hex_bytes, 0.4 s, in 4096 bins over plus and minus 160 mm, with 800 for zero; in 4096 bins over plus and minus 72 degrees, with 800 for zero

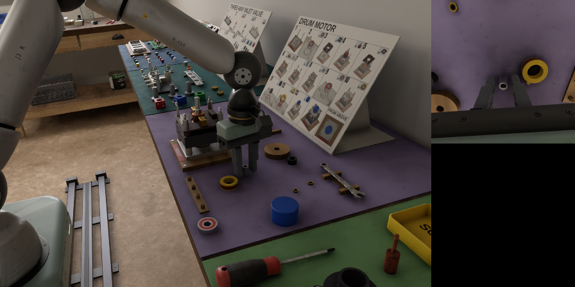R 39 420 682, 0 100 0, -89 0 -46, 27. Camera 442, -3 46 89, 100 7 0

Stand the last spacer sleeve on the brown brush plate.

8047F77F8800800800FFF
